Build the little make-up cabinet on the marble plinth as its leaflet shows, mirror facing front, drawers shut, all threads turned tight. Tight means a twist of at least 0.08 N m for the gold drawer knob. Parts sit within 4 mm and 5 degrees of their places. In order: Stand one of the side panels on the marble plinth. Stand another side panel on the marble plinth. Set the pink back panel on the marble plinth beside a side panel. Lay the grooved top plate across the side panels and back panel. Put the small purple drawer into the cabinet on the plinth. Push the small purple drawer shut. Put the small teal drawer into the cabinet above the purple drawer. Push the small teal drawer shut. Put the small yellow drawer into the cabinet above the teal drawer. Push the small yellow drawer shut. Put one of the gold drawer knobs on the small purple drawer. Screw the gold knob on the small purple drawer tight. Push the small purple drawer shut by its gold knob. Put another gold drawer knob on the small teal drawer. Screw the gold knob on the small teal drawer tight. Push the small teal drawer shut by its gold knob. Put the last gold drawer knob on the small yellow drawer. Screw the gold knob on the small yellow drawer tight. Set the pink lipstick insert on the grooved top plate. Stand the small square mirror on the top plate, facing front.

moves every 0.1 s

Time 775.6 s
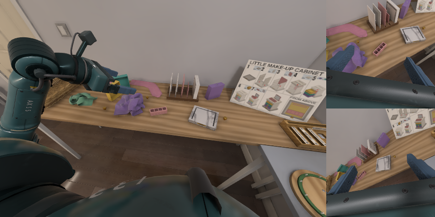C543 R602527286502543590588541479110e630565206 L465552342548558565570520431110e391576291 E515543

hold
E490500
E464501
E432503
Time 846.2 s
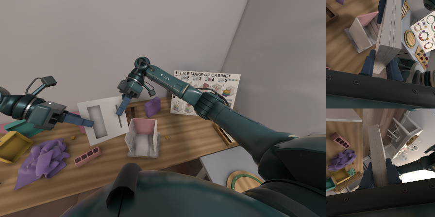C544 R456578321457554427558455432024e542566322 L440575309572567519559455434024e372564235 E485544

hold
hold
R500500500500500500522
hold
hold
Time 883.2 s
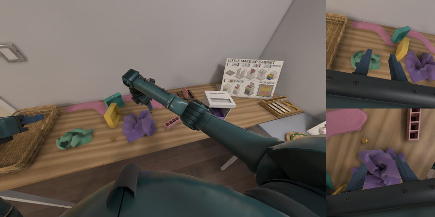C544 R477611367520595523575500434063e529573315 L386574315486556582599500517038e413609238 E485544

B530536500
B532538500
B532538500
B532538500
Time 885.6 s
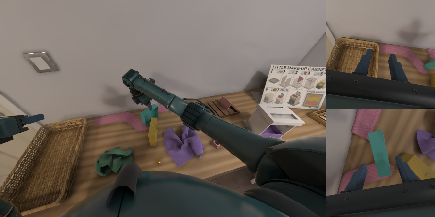C544 R478612368520595523575500434063e530573315 L386574315486556582599500517038e413609238 E485544

R505525506
R506527507
R505525506
R504519505
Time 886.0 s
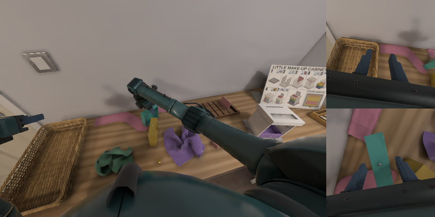C544 R480623370520595524576501435063e531576314 L386574315486556582599500517038e413609238 E485544

R502511502
hold
R500500500
R500500500500500500460
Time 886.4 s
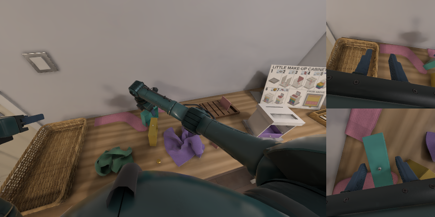C544 R480626371520595524576501435063e531577314 L386574315486556582599500517038e413609238 E485544

R500500500500500500460
R500500500500500500460
R500500500500500500460
R500500500500500500460
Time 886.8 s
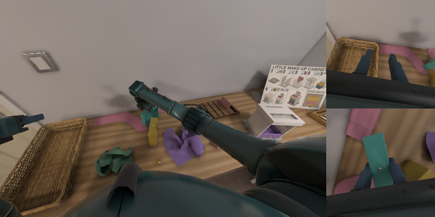C544 R480626371520595524576501435036e531577314 L386574315486556582599500517038e413609238 E485544

hold
hold
hold
R500490500
R501480501499500501500
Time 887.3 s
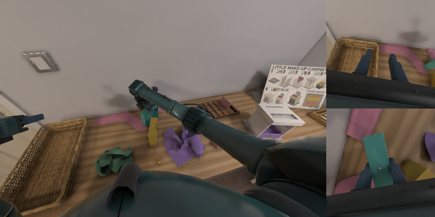C544 R480623371520595524576501435036e531577314 L386574315486556582599500517038e413609238 E485544

R505467505497501504500
R510459509493503507500
R516453514489506511500
R521453515485508514500
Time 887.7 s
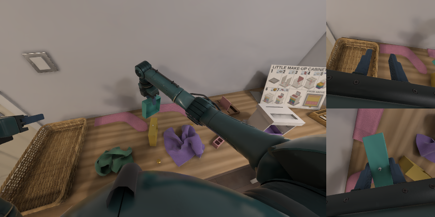C544 R486606375509599511571501430036e534570318 L386574315486556582599500517038e413609238 E485544

R526456512482510518500
R529462505480512520500
R532471496478514520500
R532480489478515519500e532502504
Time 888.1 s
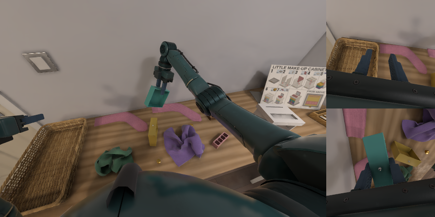C544 R498592376479596481557496418036e542562323 L386574315486556582599500517038e413609238 E485544

R528489486480515517500e538508502
R525493485483513515500e540511499
R526496482482513515500e542517494
R530496480480516516500e544522489
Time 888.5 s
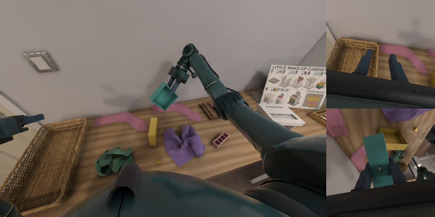C544 R509589369452581465540484410036e560567322 L386574315486556582599500517038e413609238 E485544

R534495479478518518500e549525482
R535494479477519519500e549526476
R535494479477520518500
R535495480478520516500
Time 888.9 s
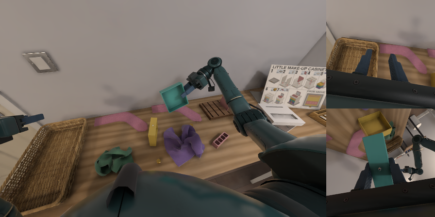C544 R524587360424552462520463409036e579579313 L386574315486556582599500517038e413609238 E485544

R532496483480519514500
R529496486482517513500
R531495485482518513500
R535495484480521514500
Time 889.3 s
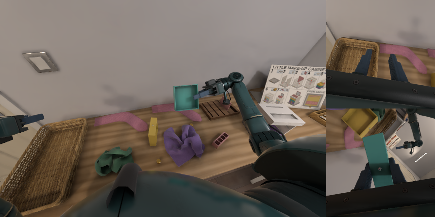C544 R537585354407526476504441419036e592589297 L386574315486556582599500517038e413609238 E485544

R538495484479522515500
R537496484481521514500
R533499486485519512500
R530503486487517510500
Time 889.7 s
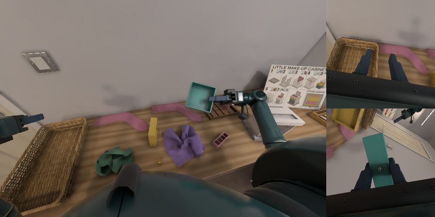C544 R552584347400505503494422438036e601598276 L386574315486556582599500517038e413609238 E485544

R533510482488518510500
R539518478489521510500
R542524474491522510500
R541528473492522509500
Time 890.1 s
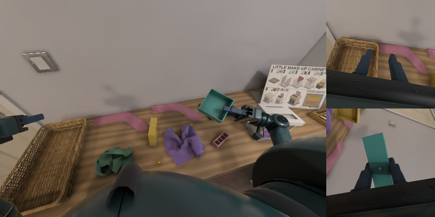C544 R569592338406494534489412454036e600604251 L386574315486556582599500517038e413609238 E485544

R540530473493521509500
R541531472493521509500e480504451
R542532472493521509500e479501456
R541531472493521508500
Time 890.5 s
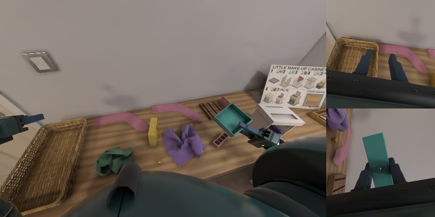C544 R587605326423488563488406468036e591606230 L386574315486556582599500517038e413609238 E485544

R541531473493521508500
R542532472493521509500
R542532471494521509500
R542532471493521508500
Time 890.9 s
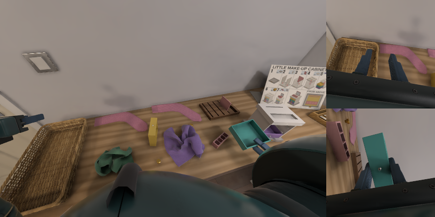C544 R604619313448488584492402481036e582606218 L386574315486556582599500517038e413609238 E485544

R540530473493520508500
R537527475494518507500
R528520480496514505500
R518513487497509503500
